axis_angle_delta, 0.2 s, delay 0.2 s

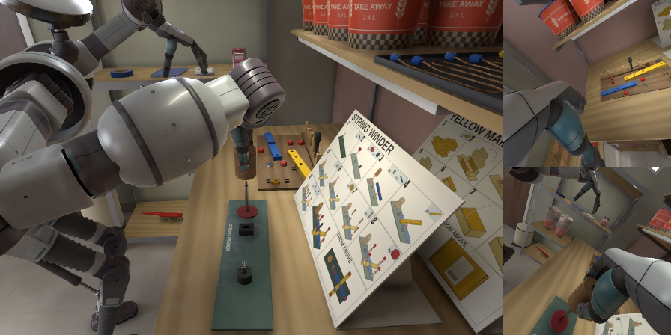R 519 -506 1081, 7 17 -98, 35 92 18, 46, tips 21 24 153, 30 90 154, 6 90 155. L 508 15 1203, 0 0 -100, -100 0 0, 119, tips 21 14 152, 30 -130 154, 6 -130 154. Camera 270 -1134 1406, 35 81 -47, 91 -41 -2

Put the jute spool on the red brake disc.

right position: -0.5 -0.6 -0.4; rotation: -0.33 0.74 0.58 0.7; gripper: 3.1; thumb: 0.2 1.8 -0.3; index: 0.0 -1.1 -0.2; middle: 0.0 -0.6 -0.1
left position: 0.0 0.0 0.0
